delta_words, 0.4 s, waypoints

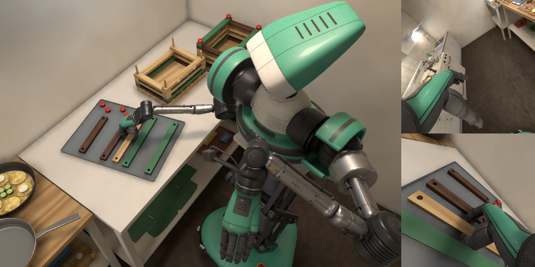R -353 1225 999, 0 100 0, -94 0 35, 24, tips 15 28 124, 24 67 125, 6 67 125, -10 42 56, -22 42 51. L 56 793 341, 1 100 -1, 33 0 94, 96, tips 15 12 123, 21 -106 124, 4 -106 125, -13 -107 122, -28 -104 102. Base. Camera 1244, -2 77 63, 100 3 0

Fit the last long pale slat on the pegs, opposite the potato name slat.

R up 3 tipaway 0 close 15t501513496i499492498m500494498r499501500l501499501 L right 0
